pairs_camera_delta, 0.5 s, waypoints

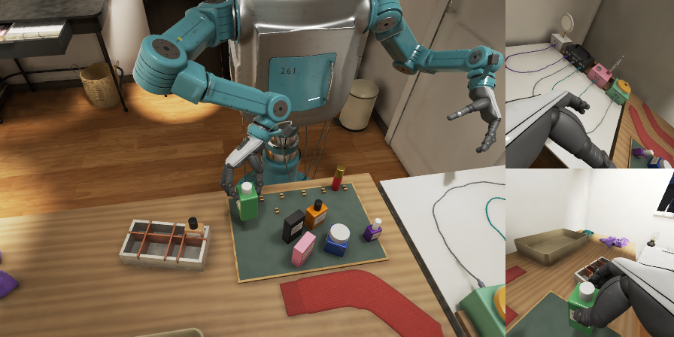R -16 59 826, 15 95 26, -96 21 -19, 40, tips 15 18 124, 21 73 126, 4 74 125. L 584 -98 901, -73 68 -7, -68 -73 7, 96, tips 15 12 123, 21 -106 124, 4 -106 125. Base. Camera 802, 0 -68 -74

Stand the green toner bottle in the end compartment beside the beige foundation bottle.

R: position x=-124 y=+14 z=-113 rotation rx=-0.1 ry=+13.5 rz=+14.8 grip=-15 thumb thumb_x=+2 thumb_y=+18 thumb_z=-4 index index_x=-1 index_y=-11 index_z=-3 middle middle_x=+0 middle_y=-6 middle_z=-2 | L: position x=+0 y=+0 z=+0 | base forward=+0 left=+0 turn_left=+0.0
